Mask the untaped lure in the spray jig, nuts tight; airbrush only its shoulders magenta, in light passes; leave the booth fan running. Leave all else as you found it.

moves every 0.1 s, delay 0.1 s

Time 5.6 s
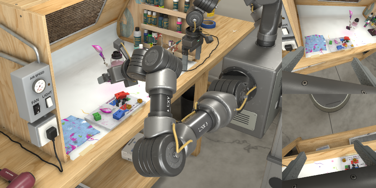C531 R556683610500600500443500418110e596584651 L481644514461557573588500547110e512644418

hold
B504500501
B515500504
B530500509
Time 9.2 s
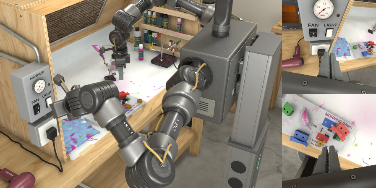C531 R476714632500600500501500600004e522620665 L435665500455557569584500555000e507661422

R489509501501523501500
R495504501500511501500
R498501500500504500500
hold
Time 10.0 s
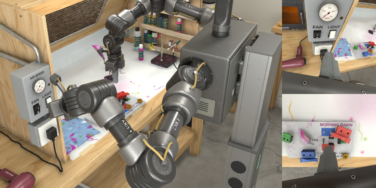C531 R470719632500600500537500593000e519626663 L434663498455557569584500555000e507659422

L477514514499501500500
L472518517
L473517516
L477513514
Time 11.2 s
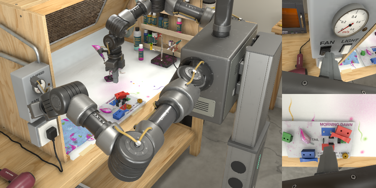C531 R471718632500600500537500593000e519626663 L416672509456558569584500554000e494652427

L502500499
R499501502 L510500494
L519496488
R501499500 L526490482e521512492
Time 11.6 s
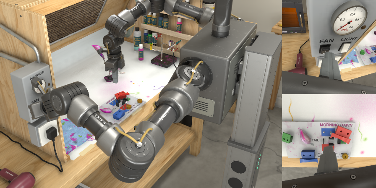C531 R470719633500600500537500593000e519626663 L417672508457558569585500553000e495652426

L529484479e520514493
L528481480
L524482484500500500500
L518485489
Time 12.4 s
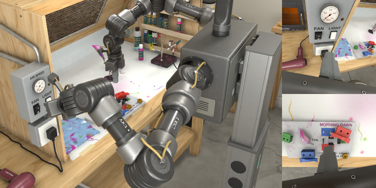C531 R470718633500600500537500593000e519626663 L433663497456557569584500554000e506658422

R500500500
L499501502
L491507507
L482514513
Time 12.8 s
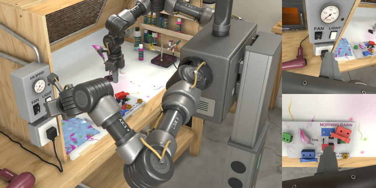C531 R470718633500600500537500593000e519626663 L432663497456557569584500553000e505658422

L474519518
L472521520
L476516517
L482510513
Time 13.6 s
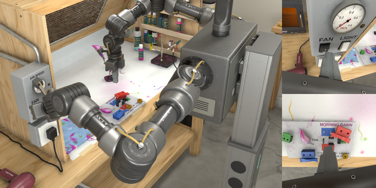C531 R470718632500600500537500593000e519626663 L417673508456557569585500553000e496653426

L490500507
L490500507
hold
L497502502
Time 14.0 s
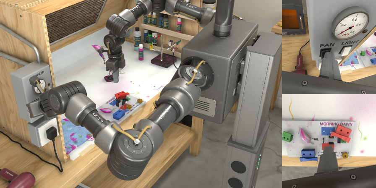C531 R471718632500600500537500593000e519626663 L415672510456557569585500553000e493651428

L505502497
R499501501 L514501490
L523497484
L528489481
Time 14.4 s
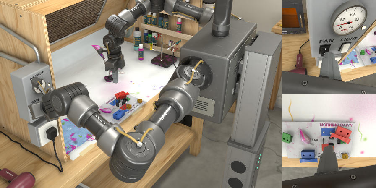C531 R470719633500600500537500593000e519626663 L418673508456558569585500553000e495652426

L530482480
L529479480e516510494
L524481484e513508496
L517486488e508507498
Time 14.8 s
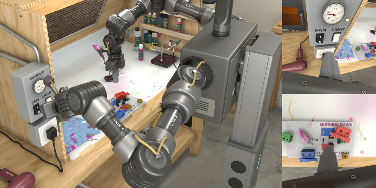C531 R471719633500600500537500593000e519626663 L429665499456557569584500554000e504656423

L509492494
R500500500
hold
hold
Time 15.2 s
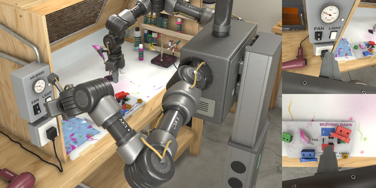C531 R471718633500600500537500593000e519626663 L432663497456557569584500554000e506658422

hold
R502508506500508500517 L501500500
R504517513500516500538
R506525520500522500500
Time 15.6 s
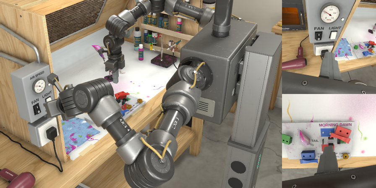C531 R471720634500600500543500590003e519627664 L432663497456557569584500553000e506658422

R506526522500524501540
R506527521500525501533
R506525520500524500529
R505521516500520500500
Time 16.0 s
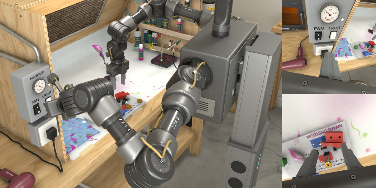C531 R474732643500600500573500568068e521638672 L432663497456557569585500553000e506658422

R503515512500514500500
R502508506500508500500
hold
hold
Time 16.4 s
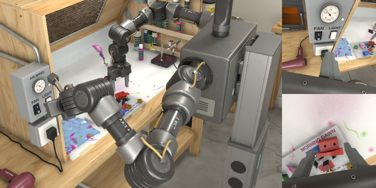C531 R475736646500600500582500557068e522641675 L432663497456557569585500553000e506658422

hold
R500512500
R499524501
R500529501
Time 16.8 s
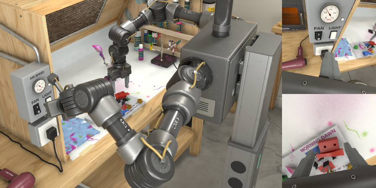C531 R475741646500600500582500558068e522645674 L432663497456557569584500553000e506658422

R500523500
R500514500
hold
hold
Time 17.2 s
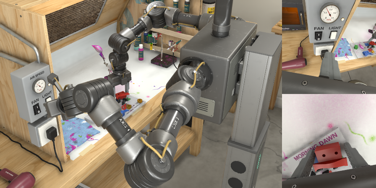C531 R474747646500600500582500558068e521649674 L432663497456557569584500553000e506658422

hold
R500499500500500500474
hold
hold
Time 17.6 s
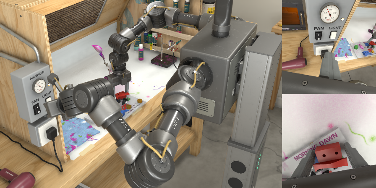C531 R474747646500600500582500558059e521649674 L432663497456557569585500553000e506658422

hold
hold
hold
hold
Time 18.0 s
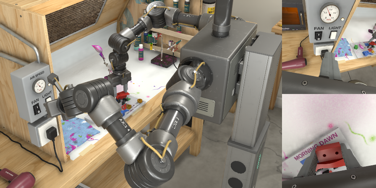C531 R474747646500600500582500558051e521649674 L432663497456557569584500553000e506658422

hold
R500488500
R501476501
R503470503500502500500e505476506
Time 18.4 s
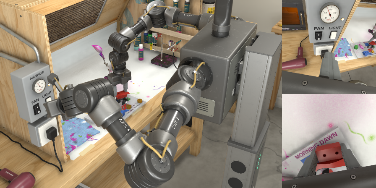C531 R474744646500600500582500558051e521648674 L432663497456557569584500553000e506658422

R506474505500506500500
R511482510499520500500
R516491515499535500500
R521498520500545500500e517502524
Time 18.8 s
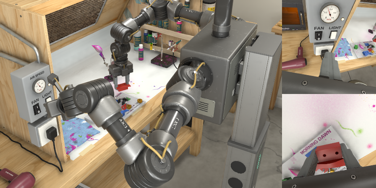C531 R477735649500600500591500542051e524641677 L432663497456557569585500553000e506658422

R523499522500548500500e518498523
R524499522500549500500e520498524
R524500522500549500500e522500525
R523502521500548499500e519499520
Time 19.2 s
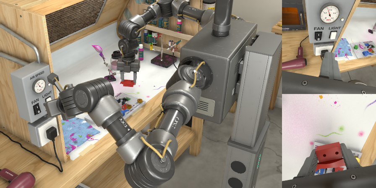C531 R486735657499600500597501477051e532641687 L432663497456557569585500553000e506658422

R520504519499544499500e518500518
R515512514499532500500e513507513
R510521509500517500500
R505527504500506500500
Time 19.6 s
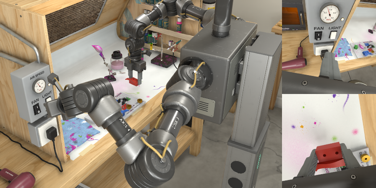C531 R494738664500600500573500432051e539642695 L432663497456557569585500553000e506658422

R501529501500502500500
R500526500
R500518500
R500509500e499511500
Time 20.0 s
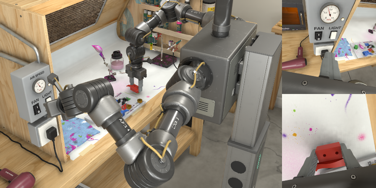C531 R494749664500600500571500429051e539650695 L432663497456557569584500553000e506658422

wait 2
R500500500
hold
R500500500500500500510
hold
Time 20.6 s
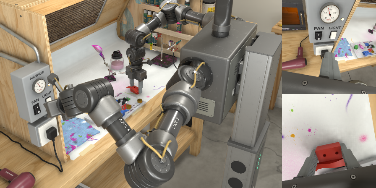C531 R494750664500600500571500429051e539653695 L432663497456557569585500553000e506658422

hold
hold
hold
hold
R500488500
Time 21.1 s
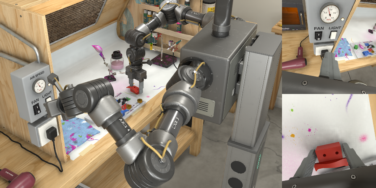C531 R494750664500600500571500429061e539653695 L432663497456557569584500553000e506658422

R500476500
R499468499
R499469496500498500500
R493475490500488500500
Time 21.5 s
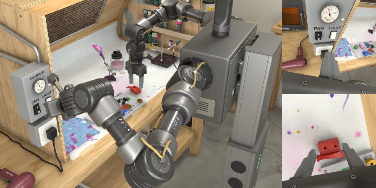C531 R494741664500600500571500429061e540648696 L432663497456557569585500553000e506658422

R487485480500476500497
R479494469500463500500e475489474
R473498459500453500500e468491464
R470500455500448500500e465491456
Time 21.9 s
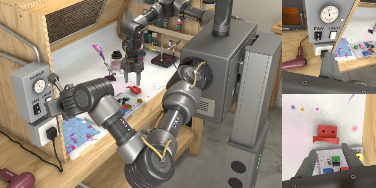C531 R488736655500600499592500461058e535642691 L432663497456557569584500554000e506658422

R471501454501448500496
R470501455500447501500
R471501455500447501500
R471501456500448500500
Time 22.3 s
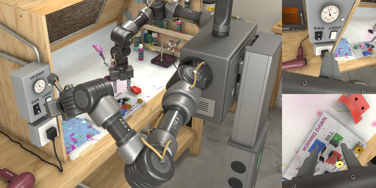C531 R474736635500600500591500540054e518639668 L432663497456557569584500554000e506658422

R471500455500448500496
R473500458500451500500e483494447
R475500461500454501500e487497451
R480500471500465501500e491505464
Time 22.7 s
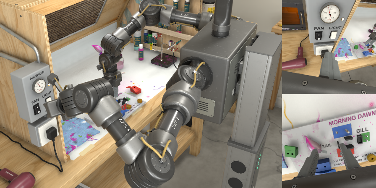C531 R464736620501600500552500586050e512638651 L432663497456557569584500554000e506658422

R487500481500477501500e495508480
R494500491499489500500
R499501498500496500500
hold
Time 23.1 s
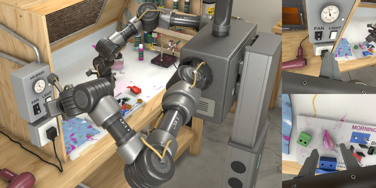C531 R460736613500600500525500597050e509640640 L432663497456557569584500553000e506658422

hold
hold
R501508500
R501516501
R501522501500499500500e498520502
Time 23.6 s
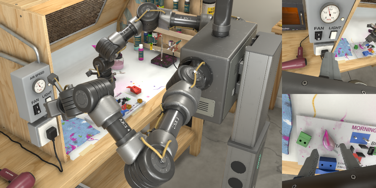C531 R460737613500600500525500597050e509640640 L432663497456557569585500553000e506658422

R500522501e498524502
R501519500e499519500
R500513500
R500507500
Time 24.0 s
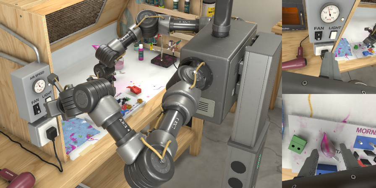C531 R460746613500600500524500597050e508649640 L432663497456557569584500553000e506658422

hold
hold
R500500500500500500497
hold
hold
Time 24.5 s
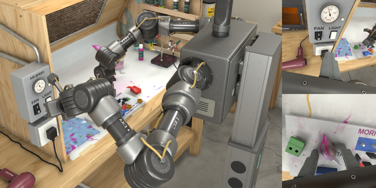C531 R460748613500600500524500597050e508650640 L432663497456557569585500553000e506658422

R501500500500500500497
hold
R500499500500500500497
hold
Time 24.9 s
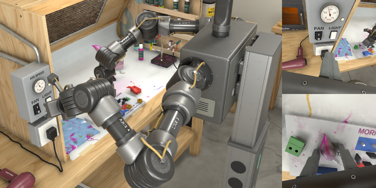C531 R460748613500600500524500597044e508650640 L432663497456557569584500553000e506658422

R500500500500500500497
hold
R500500500500500500497
hold
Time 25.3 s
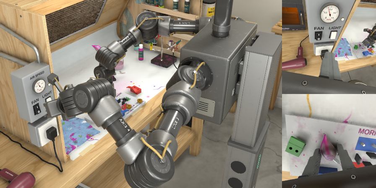C531 R460748613500600500524500597038e508650640 L432663497456557569584500553000e506658422

R500500500500500500497
hold
R501500501500500500497
hold
hold
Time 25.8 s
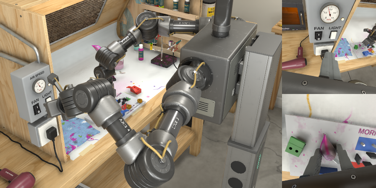C531 R460748613500600500524500597035e508650640 L432663497456557569584500553000e506658422

hold
R500488500 L506505512495509506500
R501476500499501501500 L512512524489518513500
R503470501497502502500 L517517536484526519500
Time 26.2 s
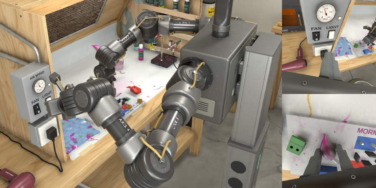C531 R460745613500600500524500597035e508649640 L434664500458558570588507547000e506658422

R509473503493503504500 L520519541482531523500
R515478504486507508500 L522521544482534525500
R520482505479511512500 L521521544484535525500
R524485506475513513500 L522521545485536525500
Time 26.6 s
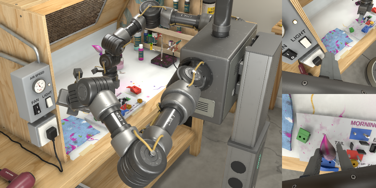C531 R464735613491599488531514594035e512642654 L441672515469563571591542502000e501655424

R525485506473513513500 L522520544486536525500
R526485506472513511500 L521521543488536524500
R525484505472512510500 L520521542490537525500
R522486505475510508500e554531550 L519521542492537525500
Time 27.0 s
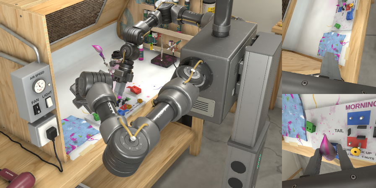C531 R474728616470585458540552575035e531650687 L450681533483568572560565453000e491650429

R518489504480507507500e546527536 L518520543493537525510
R511493503488504504500e528515520 L517520544494538525507
L516521543496538524517e461489535
R499500499499500500500 L515521544498538524500
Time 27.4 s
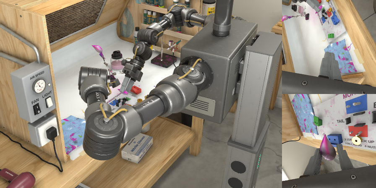C531 R480724617458571443541571558035e549660702 L458689551497571571503571429006e476645439

R499500499 L514520544499538524526
L515520547500539524500
L514519548502539524513
L513520548504539524500
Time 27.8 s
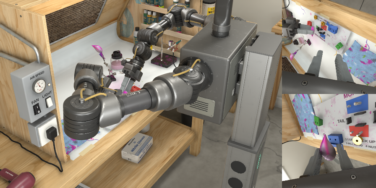C531 R480724617459571443541571557035e549660702 L464697569511573568444561444037e460642457

L512520546505538523513
L511520546507539523500e476507555
L511519547508539523514e479507555
L511519548510539522500e483507556
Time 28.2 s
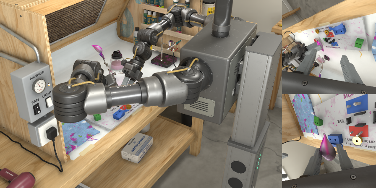C531 R480724617459571443541571558035e549660702 L469706588524573564409540489063e449645479

L512519548511539521511e486509556
L510518544512536520500e491509552
L510517540512533518504e493508548
L507512530510525513500
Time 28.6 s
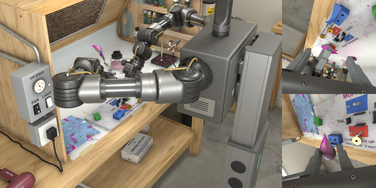C531 R480724617459571443541571557035e549660702 L474714608538571559412507547085e443649506

L505509519507517509500
L502503509504508505500
L501500503
L500499500500500500500
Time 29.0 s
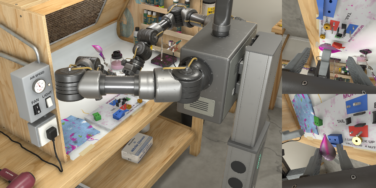C531 R480724617459571443541571557035e549660702 L476716613541571557421497561085e443650513

hold
hold
L503506505501500500500
L506512510502500500500
L508515512
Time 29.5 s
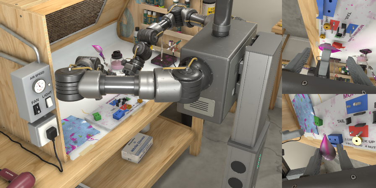C531 R480724617459571443541571557035e549660702 L476717614541571557421497561085e443650513

L508513512
L507511510
L507510508
L504506505
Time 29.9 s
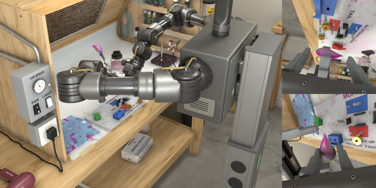C531 R480724617459571443541571557035e549660702 L479722619542570558421496561085e443655518

L501502502
hold
L500500500500500500497
hold
hold
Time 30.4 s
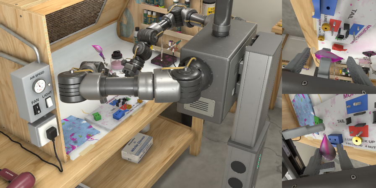C531 R480724617459571443541571557035e549660702 L480724620541570558421496561085e443656520

L500500499500500500497
hold
L500500500500500500497
hold
